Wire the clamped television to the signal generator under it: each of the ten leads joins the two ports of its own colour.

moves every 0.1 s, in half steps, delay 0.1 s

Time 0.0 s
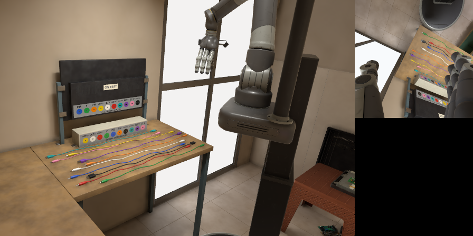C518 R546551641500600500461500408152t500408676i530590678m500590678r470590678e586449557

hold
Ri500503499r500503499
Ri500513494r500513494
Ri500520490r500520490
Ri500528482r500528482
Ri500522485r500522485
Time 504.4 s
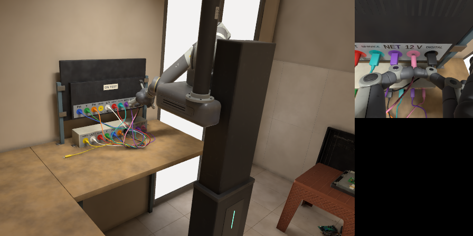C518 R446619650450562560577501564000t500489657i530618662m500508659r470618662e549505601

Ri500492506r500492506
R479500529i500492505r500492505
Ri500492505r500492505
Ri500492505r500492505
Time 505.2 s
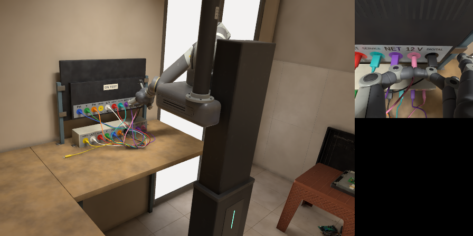C518 R445618651448560561576500565000t500489657i530598675m500507658r470598675e550507601

R495504511519496515500i500496502r500496501
R491504513521494519500i500497501r500497501
R486502517516496515500
R481502521
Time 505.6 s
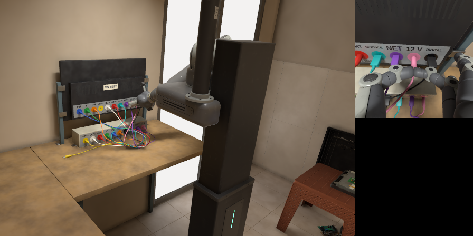C518 R445618651441547566574500567000t500489657i530595676m500507659r470595676e559519600

R478502526
R476500530503500502500
R476500530
Rm500468476
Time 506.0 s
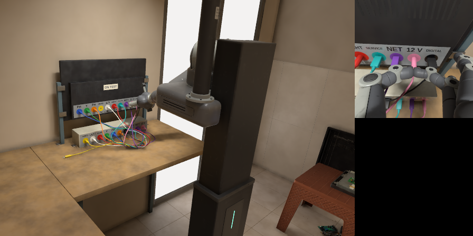C518 R445618651440544567575500567000t500489657i530594676m500507658r470595676e560524600

hold
hold
R490502515t500518488i500503499m500471480r500503499
R501502506t500507495i500514493m500487491r500513493
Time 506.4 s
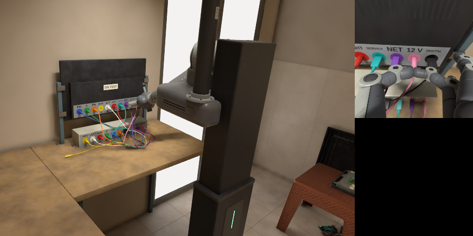C518 R445618651440544567575500567000t500489657i530595676m500507658r470595676e561524599

R501502503t500493500i500526484m500506499r500524486
R501500503498498499500t500488502i500522486m500514502r500521487
R502496497488498490500t500487501i500516489m500516502r500516489
R508490491477500480500t500487502i500509493m500517503r500510492
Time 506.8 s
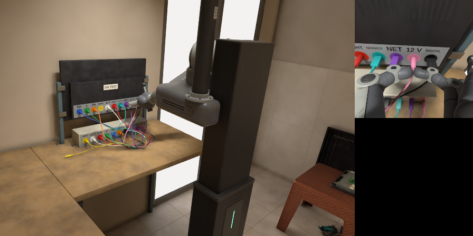C518 R445618651440546566574500567004t500484657i530618663m500511657r470617664e562523599

R513482484473500475500t500490501m500515503
R511474483475500476500t500495501m500506502e439376491
R508470477484500485500t500501500m500498500e458408487
R505472467493498493500t500503500m500495500
